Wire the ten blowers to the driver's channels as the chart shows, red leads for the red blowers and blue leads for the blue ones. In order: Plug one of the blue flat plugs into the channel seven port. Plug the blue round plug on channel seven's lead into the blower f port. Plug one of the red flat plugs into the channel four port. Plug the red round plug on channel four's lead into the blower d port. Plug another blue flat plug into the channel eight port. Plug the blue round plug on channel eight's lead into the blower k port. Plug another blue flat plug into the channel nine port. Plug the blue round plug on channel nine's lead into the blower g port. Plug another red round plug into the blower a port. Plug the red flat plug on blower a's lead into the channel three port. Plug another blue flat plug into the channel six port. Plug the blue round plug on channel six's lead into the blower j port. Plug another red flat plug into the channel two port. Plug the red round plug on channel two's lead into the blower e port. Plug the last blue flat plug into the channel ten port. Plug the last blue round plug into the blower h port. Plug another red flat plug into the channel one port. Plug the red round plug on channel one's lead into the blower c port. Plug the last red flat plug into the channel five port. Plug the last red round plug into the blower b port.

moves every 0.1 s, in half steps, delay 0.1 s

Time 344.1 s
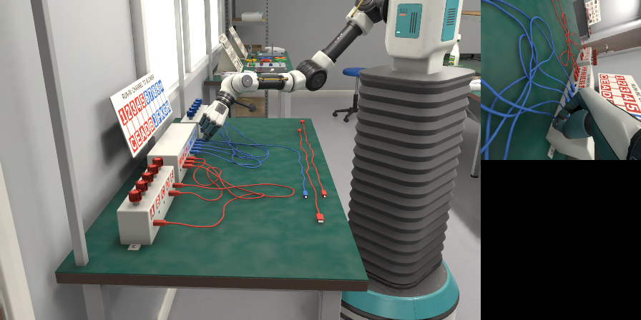C521 R471616612445584502495499400000t519541625i517551626m506545563r490543556l478542551e570569662

hold
hold
R496494505t497517494i501482493
R506496502t497516494i501484493
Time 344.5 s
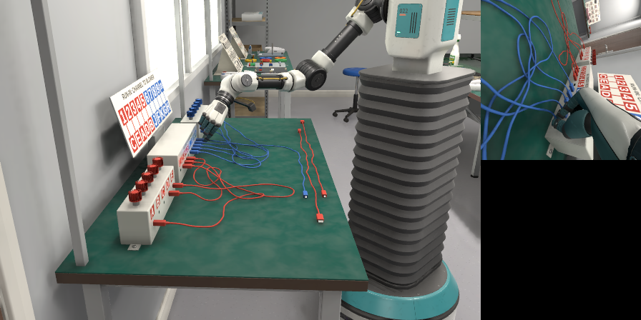C521 R470615612445583503495499400000t520541624i519552626m506545563r490543556l478542551e570568662

R507498501t496511496i500488495m500500502r500499502l501500501
Rt497500499i500500499m500499507r500498506l501498505
Rt497493500i499508500m500500508r500496507l501498508
R503494503t497492500i499509500m500500506r500498507
